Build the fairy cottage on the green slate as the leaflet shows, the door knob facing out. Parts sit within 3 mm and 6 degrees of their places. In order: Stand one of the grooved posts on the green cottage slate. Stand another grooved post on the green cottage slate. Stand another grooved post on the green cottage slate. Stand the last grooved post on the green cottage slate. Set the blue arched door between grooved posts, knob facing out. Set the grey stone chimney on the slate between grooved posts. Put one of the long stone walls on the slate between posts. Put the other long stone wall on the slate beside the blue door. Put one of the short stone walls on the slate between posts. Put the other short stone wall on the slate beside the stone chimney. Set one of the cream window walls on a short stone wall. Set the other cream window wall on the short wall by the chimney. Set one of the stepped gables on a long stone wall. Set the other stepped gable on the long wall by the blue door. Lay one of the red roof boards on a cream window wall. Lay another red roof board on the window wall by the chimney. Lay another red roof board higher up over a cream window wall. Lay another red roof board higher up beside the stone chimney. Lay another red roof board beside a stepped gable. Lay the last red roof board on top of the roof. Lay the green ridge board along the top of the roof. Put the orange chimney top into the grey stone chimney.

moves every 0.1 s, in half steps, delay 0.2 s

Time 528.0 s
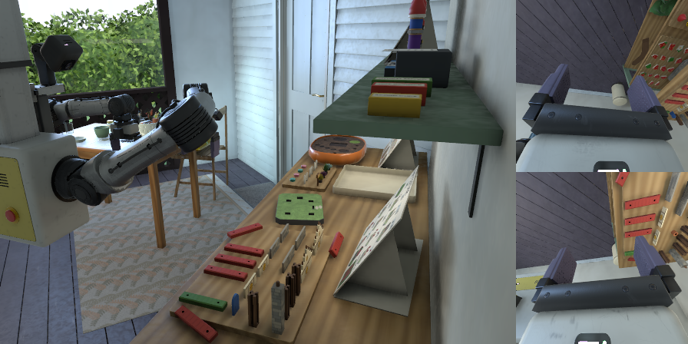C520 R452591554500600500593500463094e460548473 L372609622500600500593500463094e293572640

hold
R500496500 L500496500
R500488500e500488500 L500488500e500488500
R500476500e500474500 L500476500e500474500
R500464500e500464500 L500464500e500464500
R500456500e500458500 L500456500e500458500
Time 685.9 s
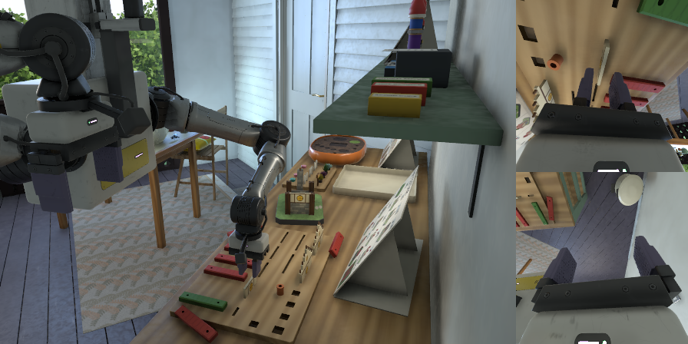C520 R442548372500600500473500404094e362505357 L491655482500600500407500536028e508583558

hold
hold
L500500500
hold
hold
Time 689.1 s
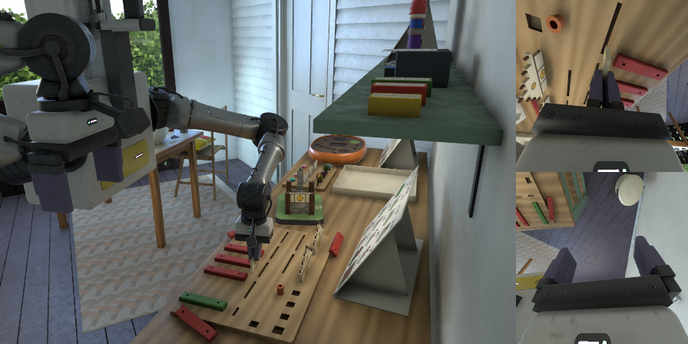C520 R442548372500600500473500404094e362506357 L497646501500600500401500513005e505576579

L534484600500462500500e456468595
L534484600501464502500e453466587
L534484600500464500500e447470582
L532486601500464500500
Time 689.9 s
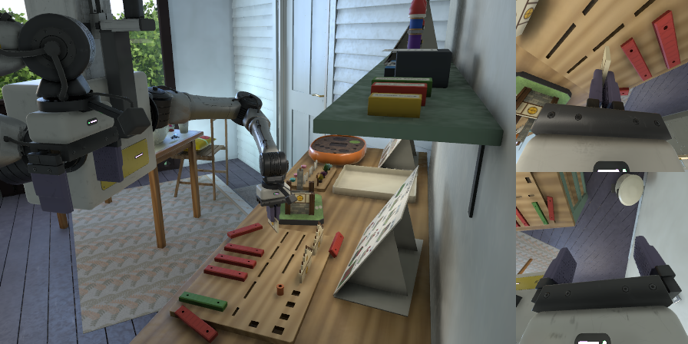C520 R442548372500600500473500404094e362506357 L511640543500600499408500461005e482565617

L534484600501462502500
L534484600500464500500
L534484600500464500500
L534484600500464500500
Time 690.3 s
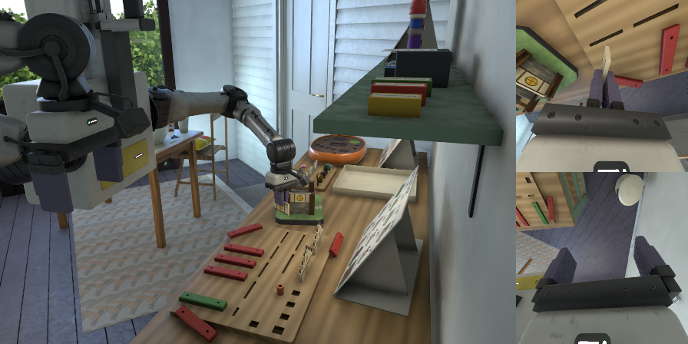C520 R442548372500600500473500404094e362506357 L518636565500600500423500437005e469560626

L534484600502464499500
L532486601502464499500
L532488601500462500500
L534488600500462500500
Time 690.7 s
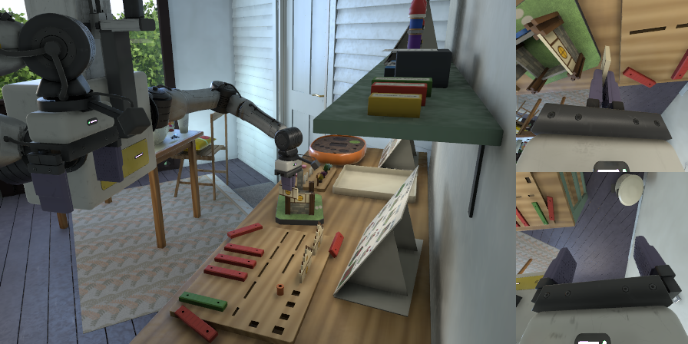C520 R442548372500600500473500404094e362505357 L526632590500600500446500416005e461557631

L534488600500464500500
L533490598502464499500
L532492597502464499500
L529500582500470500500
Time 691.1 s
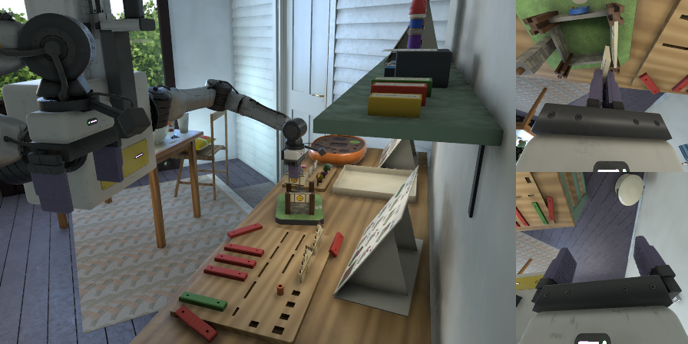C520 R442548372500600500473500404094e362505357 L533630609500600499468499405005e459557632

L522512565500478500500e520502494
L513522537503486501500e516500492
L506522513
L501518502
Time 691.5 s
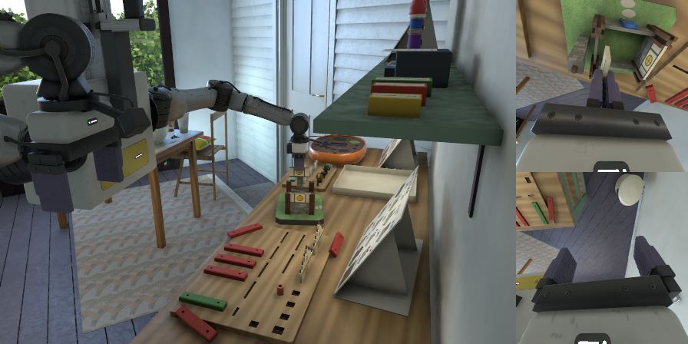C520 R442548372500600500473500404094e362505357 L539632627500600500489500401005e462557631

L500510500
hold
hold
hold
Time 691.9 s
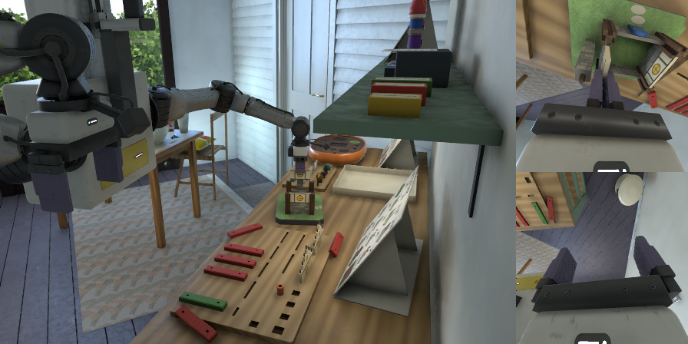C520 R442548372500600500473500404094e362505357 L539634627500600500489500401005e463558630

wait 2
L500502500499500498500
L501506497
L501508497497500499500
L502508499
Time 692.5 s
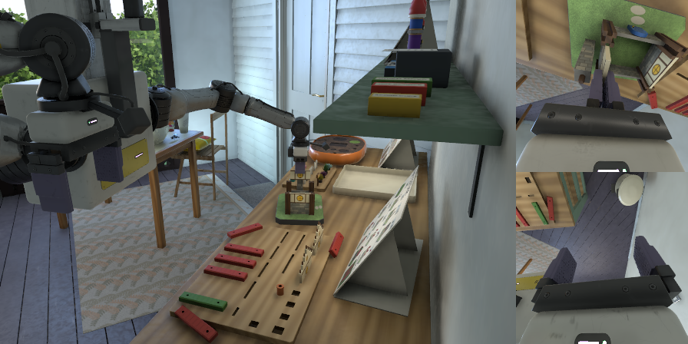C520 R442548372500600500473500404094e362505357 L539635627500600500490500401005e463558630

L500510500
L500510500
L500510500
L500510500
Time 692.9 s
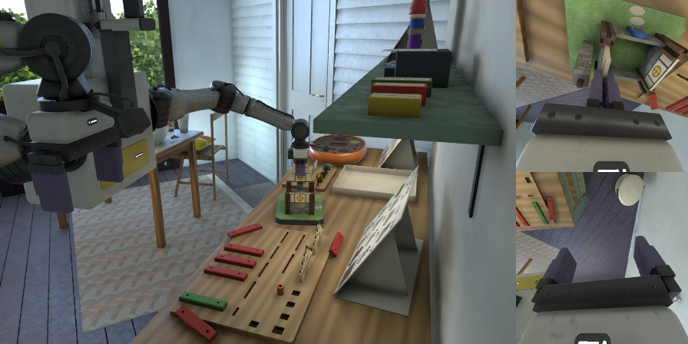C520 R442548372500600500473500404094e362505357 L539637626501600499489499401005e464558630

L500510500
L500510500
L500510500
L500510500
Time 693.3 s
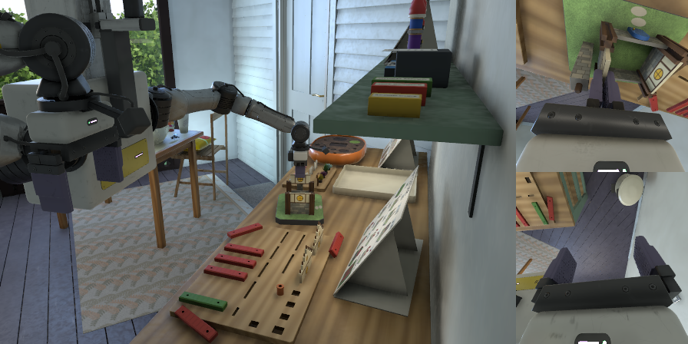C520 R442548372500600500473500404094e362505357 L539640627500600499489499401005e464559629

L500510500
L500510500
L500510500
L500512500
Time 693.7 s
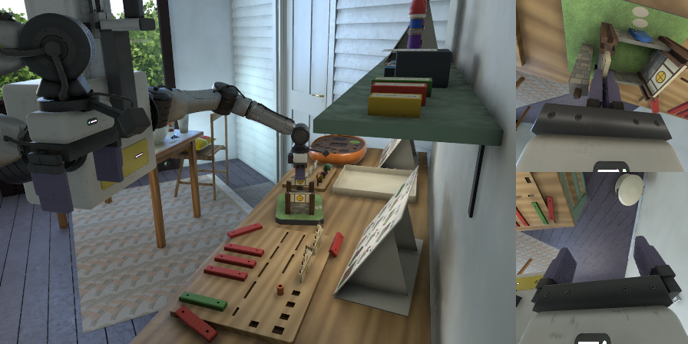C520 R442548372500600500473500404094e362505357 L539642627500600499489499401005e465560629

L501512502
L501510502
L500508500
L500510500
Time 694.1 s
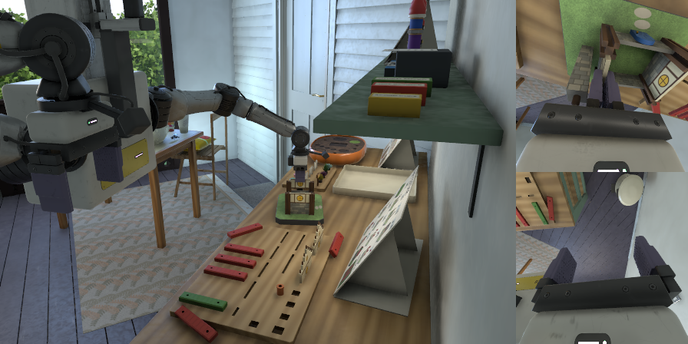C520 R442548372500600500473500404094e362505357 L539644627500600499489499401005e466561628

L500510500
L500508500
L500506500
hold
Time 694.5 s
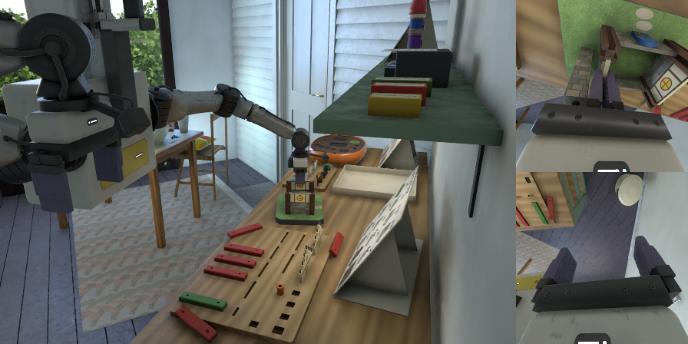C520 R442548372500600500473500404094e362505357 L539646627500600499489499401005e467561628

hold
L500502500500500500510
L501500497500500500505
hold
hold
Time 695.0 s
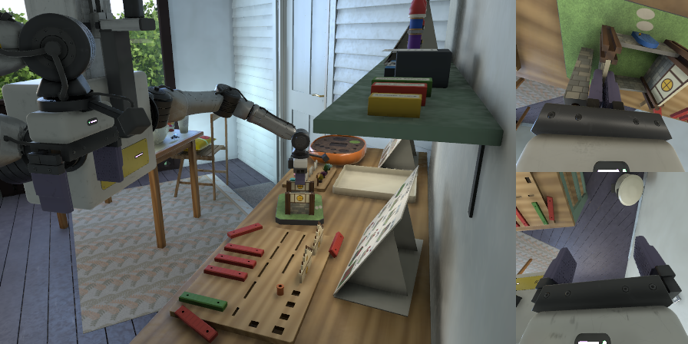C520 R442548372500600500473500404094e362505357 L539646626500600499489499401008e467562628

hold
hold
hold
hold
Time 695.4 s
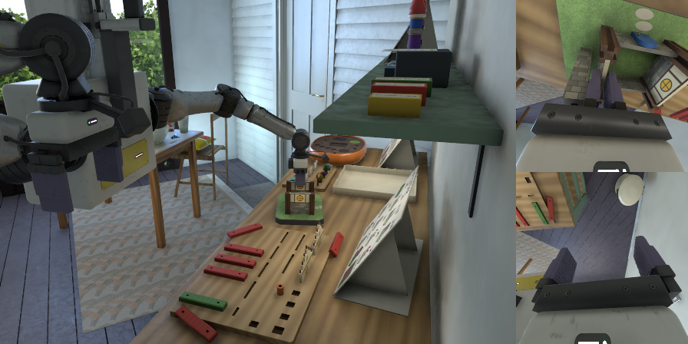C520 R442548372500600500473500404094e362505357 L539646626500600499489499401010e467561628

L500492500
L498478501503500501500
L499458503
L500442500
L501426494
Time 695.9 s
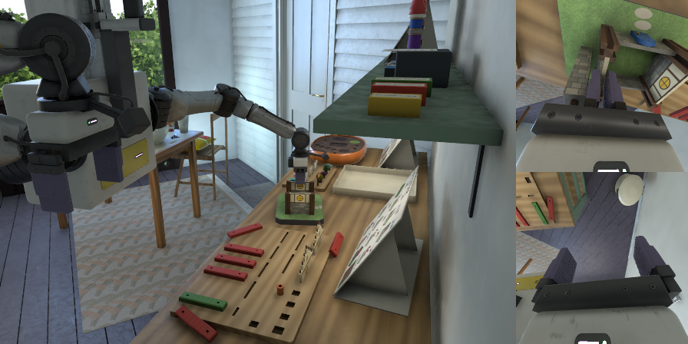C520 R442548372500600500473500404094e362505357 L539643626500600500489500401010e465560629

L501422487500496500518
L503448464500484500500
L503480437500474500500
L506500419498468501500
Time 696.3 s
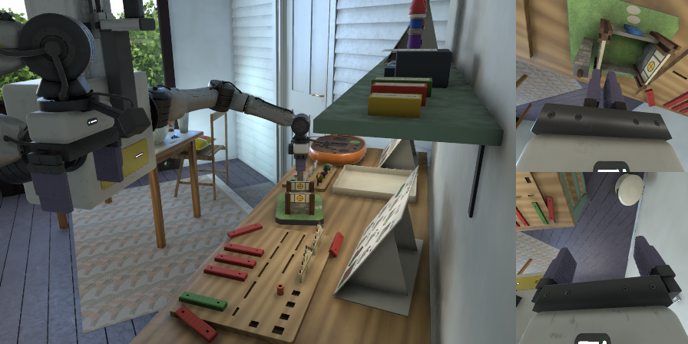C520 R442548372500600500473500404094e362505357 L539627624501600500492500400010e461556631

L506506419498466501500
L506508419500464500500e532500486
L506508416500464500500
L506506416500466500500
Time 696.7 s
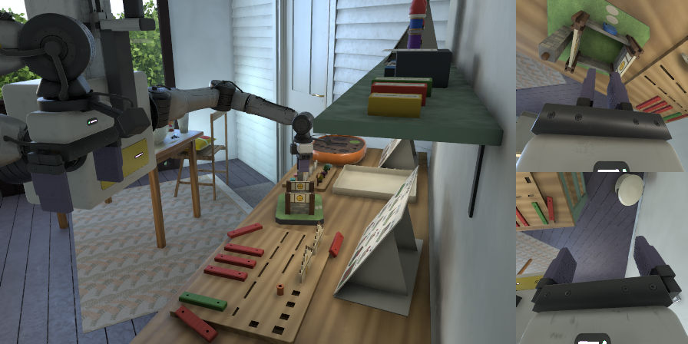C520 R442548372500600500473500404094e362505357 L540627608500600500517500401028e466557629

L504510417498466501500
L504510417498464501500
L506508416500464500500
L506506416500464500500
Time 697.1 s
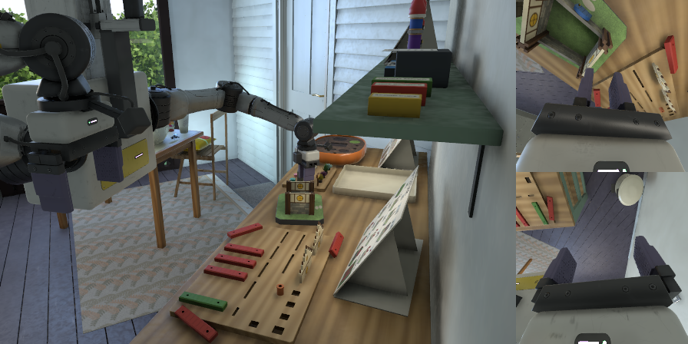C520 R442548372500600500473500404094e362505357 L541629589500600500542500409028e473558624

L506508416500466500500
L504508417500466500500
L504508417500464500500
L506508419500464500500e542506459
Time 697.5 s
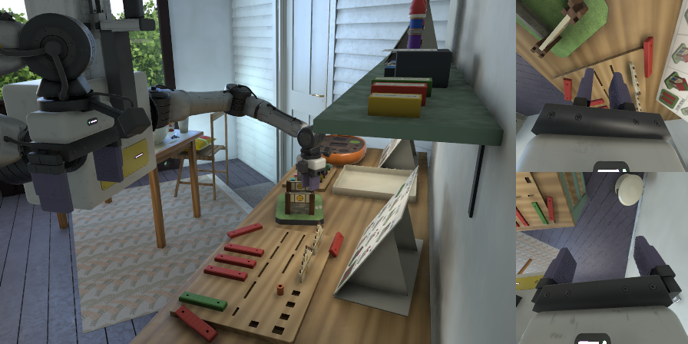C520 R442548372500600500473500404094e362505357 L543631568500600500567500426028e482561617

L506508416500466500500e541504458
L506506416500466500500e542510452
L506510419500466500500e540512451
L503516430499470498500
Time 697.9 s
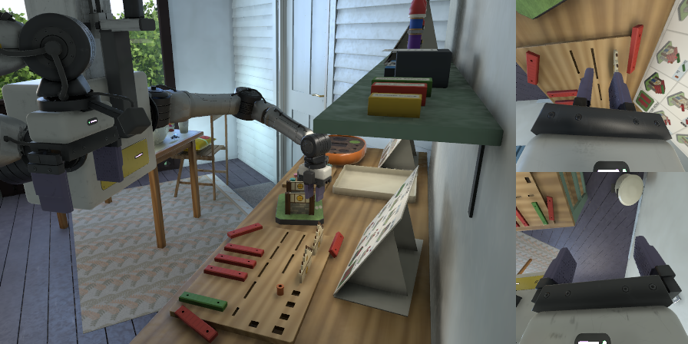C520 R442548372500600500473500404094e362505357 L544633550500600500585500447028e491563607

L503524445499476498500
L502528467498486501500
L502526484498494501500
L501518497500498500500
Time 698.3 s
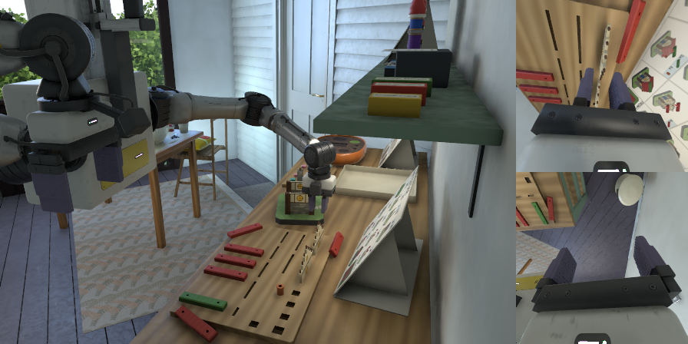C520 R442548372500600500473500404094e362505357 L545637538500600500593500462028e497566599

L500510500
hold
hold
hold
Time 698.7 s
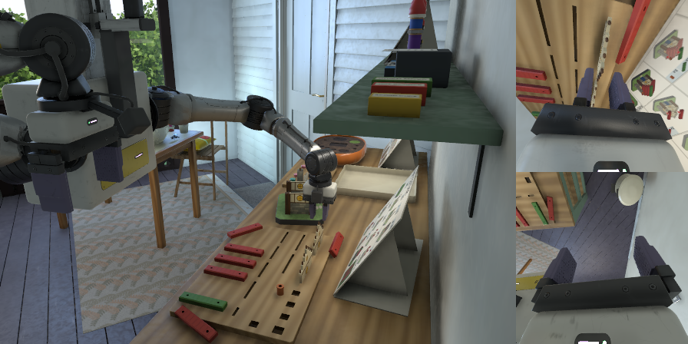C520 R442548372500600500473500404094e362505357 L545640537500600500593500464028e497568598

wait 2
L500510500
L499522503
L499538503
L500548500
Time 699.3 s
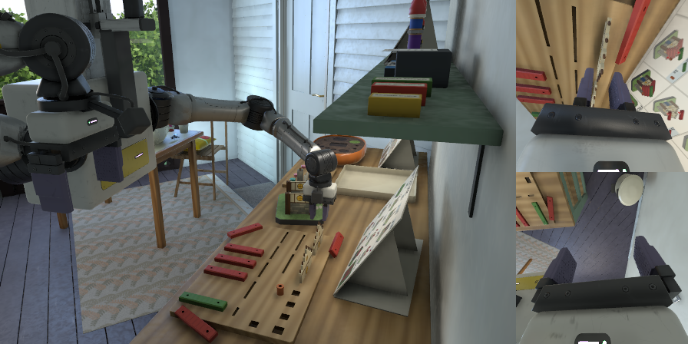C520 R442548372500600500473500404094e362505357 L545642537500600500593500464028e497569598

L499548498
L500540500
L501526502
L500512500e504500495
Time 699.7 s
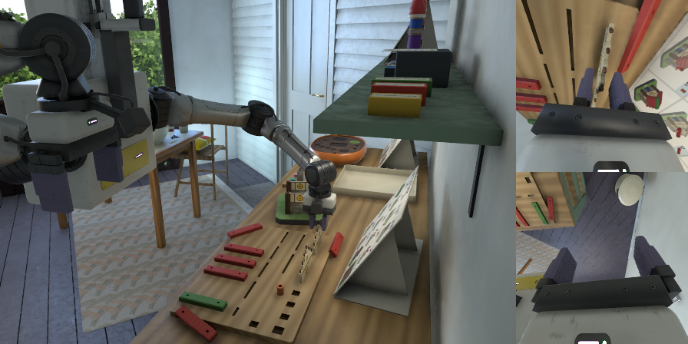C520 R442548372500600500473500404094e362505357 L545652537500600500593500464028e497573596

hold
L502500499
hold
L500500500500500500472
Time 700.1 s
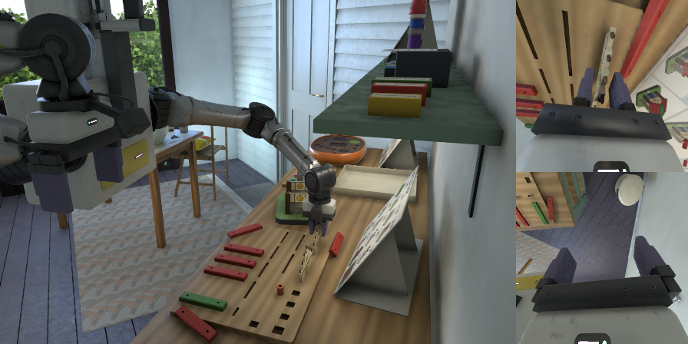C520 R442548372500600500473500404094e362506357 L545654537500600500593500464028e498573595

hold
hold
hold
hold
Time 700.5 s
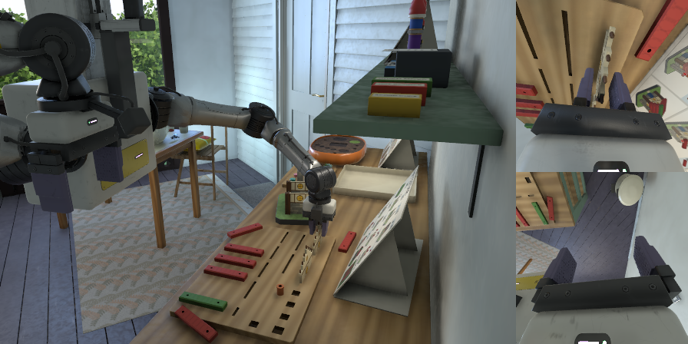C520 R442548372500600500473500404094e362505357 L545654537500600500593500464028e498573595

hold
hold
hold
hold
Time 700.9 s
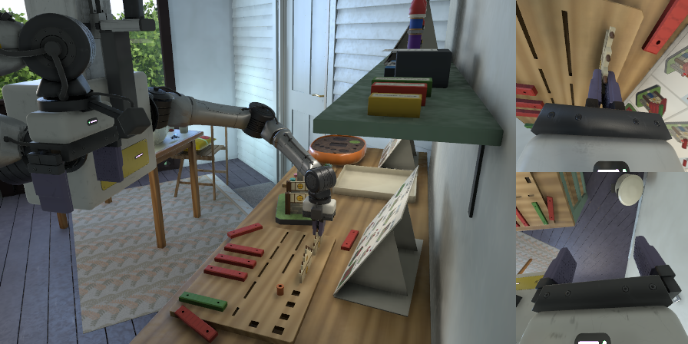C520 R442548372500600500473500404094e362505357 L545654537500600500593500464006e498573595

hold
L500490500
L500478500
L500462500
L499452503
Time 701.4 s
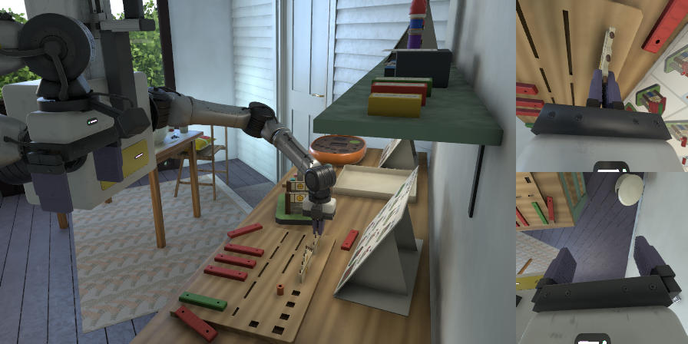C520 R442548372500600500473500404094e362506357 L545651537500600500593500464006e498572596

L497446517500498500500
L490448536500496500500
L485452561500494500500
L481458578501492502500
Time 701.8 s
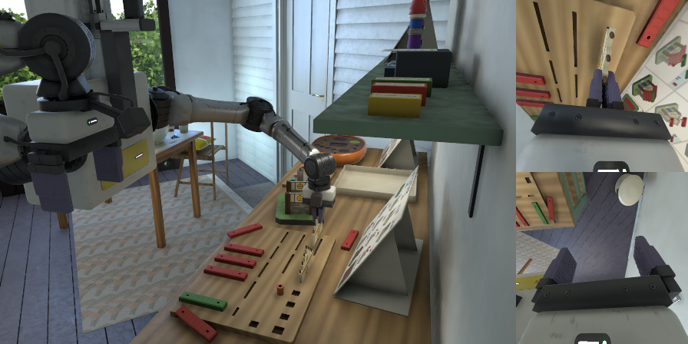C520 R442548372500600500473500404094e362506357 L544640541501600500594499465006e495567601

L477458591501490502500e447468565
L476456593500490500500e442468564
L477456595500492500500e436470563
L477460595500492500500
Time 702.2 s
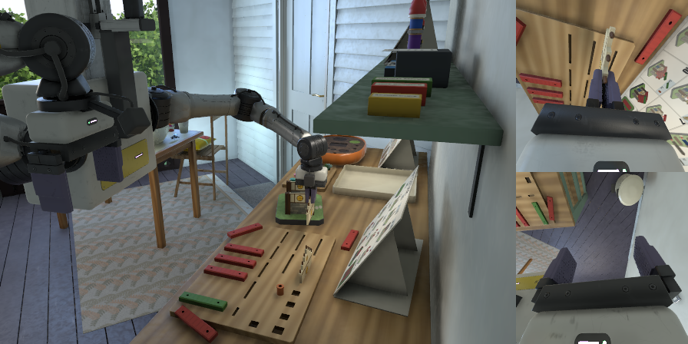C520 R442548372500600500473500404094e362505357 L539631560500600500596500472006e484561615

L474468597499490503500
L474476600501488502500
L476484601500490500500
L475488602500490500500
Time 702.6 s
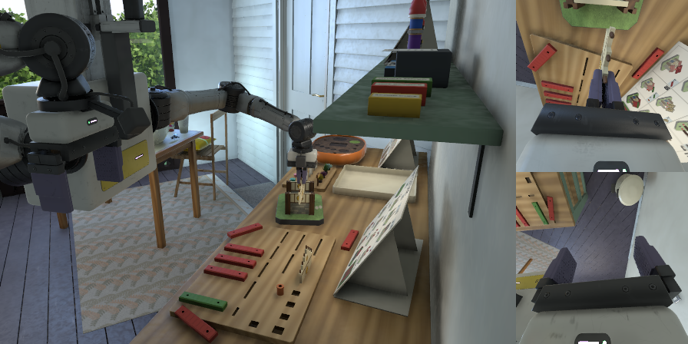C520 R442548372500600500473500404094e362506357 L533623584500600500598500480006e469557627

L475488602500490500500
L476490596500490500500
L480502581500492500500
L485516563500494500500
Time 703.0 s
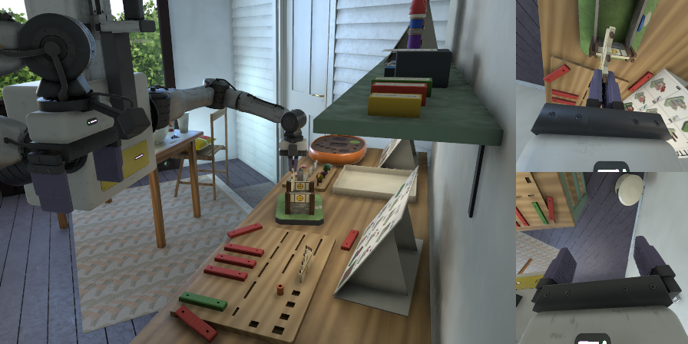C520 R442548372500600500473500404094e362506357 L528621606500600499599500487006e455555634

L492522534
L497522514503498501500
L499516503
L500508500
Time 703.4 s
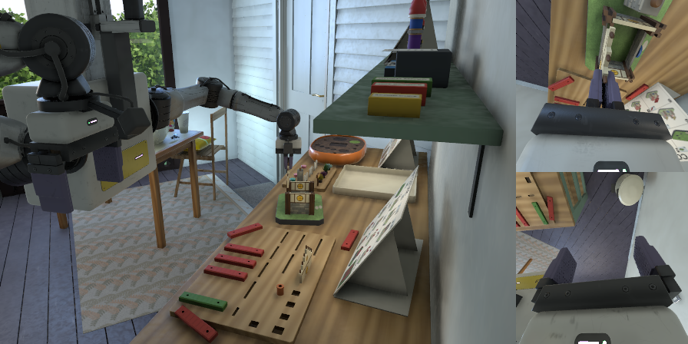C520 R442548372500600500473500404094e362506357 L526625613500600500599500489006e451555635

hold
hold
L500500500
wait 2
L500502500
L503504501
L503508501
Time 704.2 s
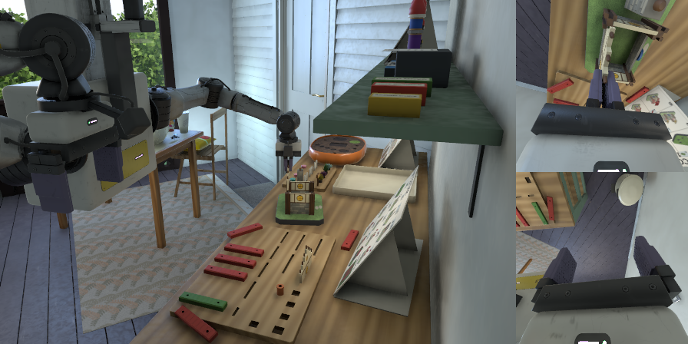C520 R442548372500600500473500404094e362506357 L526626613500600500599500489006e452555635

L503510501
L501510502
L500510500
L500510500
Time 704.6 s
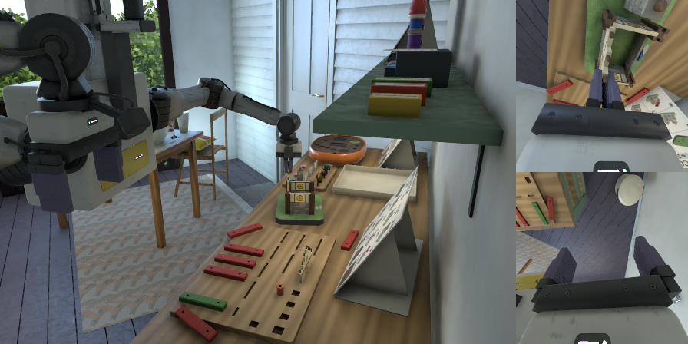C520 R442548372500600500473500404094e362506357 L527628613500600500599500489006e452555635

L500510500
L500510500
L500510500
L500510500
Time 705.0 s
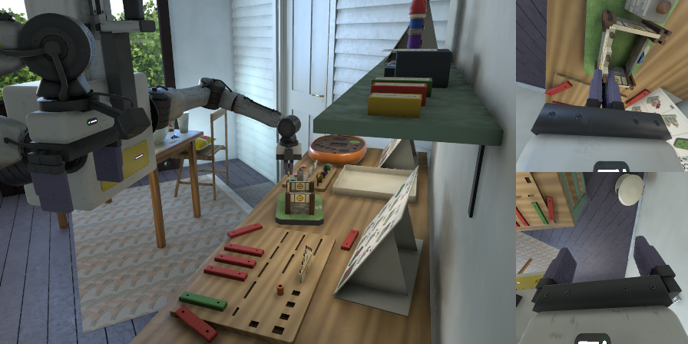C520 R442548372500600500473500404094e362506357 L527631613500600500599500489006e453556635

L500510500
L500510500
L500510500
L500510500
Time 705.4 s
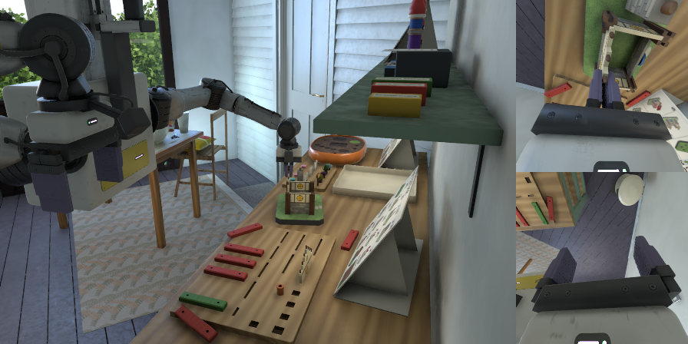C520 R442548372500600500473500404094e362506357 L527633613500600500599500489006e454556634

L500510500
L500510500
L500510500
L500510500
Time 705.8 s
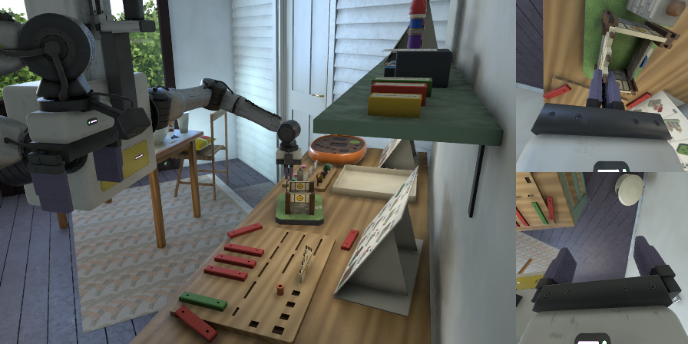C520 R442548372500600500473500404094e362506357 L527635613500600500599500489006e455556634

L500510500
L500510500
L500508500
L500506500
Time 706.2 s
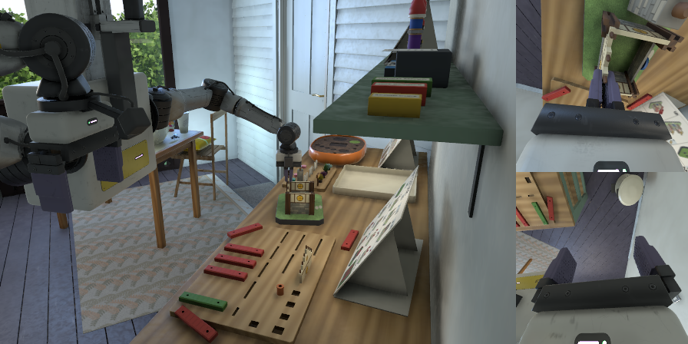C520 R442548372500600500473500404094e362506357 L527637613500600500599500489006e455557634

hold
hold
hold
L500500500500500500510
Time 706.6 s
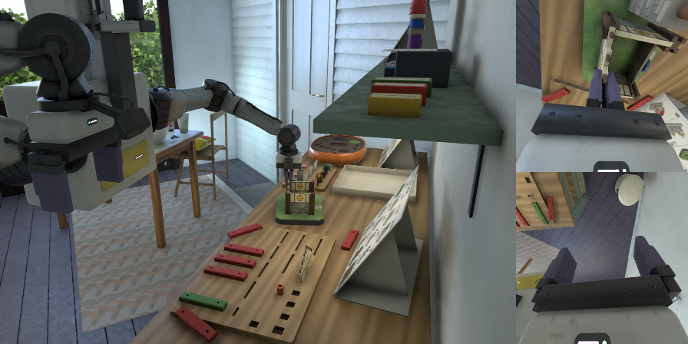C520 R442548372500600500473500404094e362506357 L527638613500600500599500489006e456557633

hold
hold
hold
hold
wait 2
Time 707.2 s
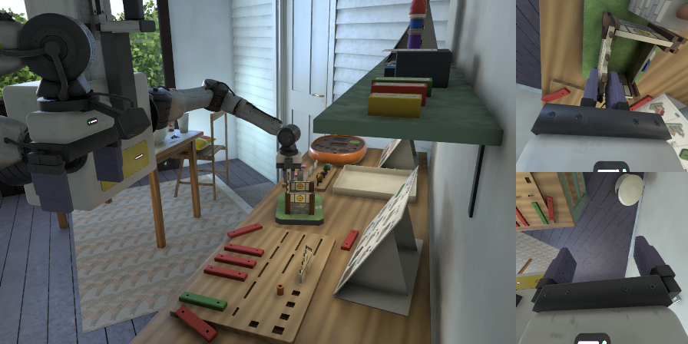C520 R442548372500600500473500404094e362506357 L527638613500600500599500489016e456557633

hold
L500490500
L500476500
L500458500
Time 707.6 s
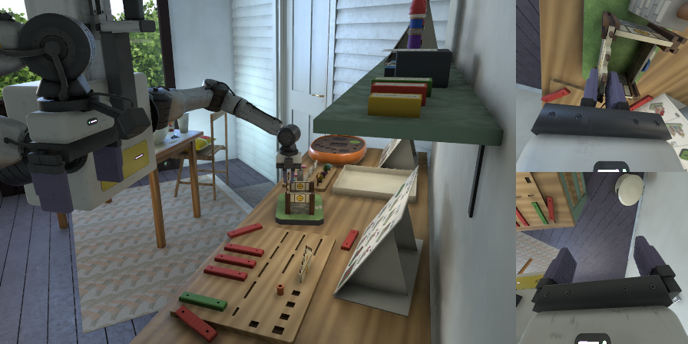C520 R442548372500600500473500404094e362506357 L527638613500600500599500489016e455557634

L500444500
L501438497
L501444487500500500512
L501468463500502500500
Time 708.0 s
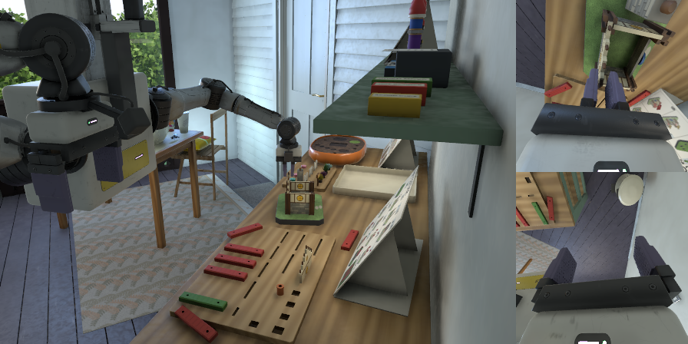C520 R442548372500600500473500404094e362506357 L526626613500600500599500489016e452555635

L503492437498504501500
L505506415498506501500
L503512401500508500500e546504483
L503514394500508500500e552502477
